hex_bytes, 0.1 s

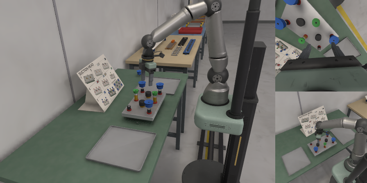R 28 469 1098, -7 100 0, 48 4 -88, 70. Base. Camera 700, -2 44 90, 100 5 0

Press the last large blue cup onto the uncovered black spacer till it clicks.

8756E88378177D78965C2800800800
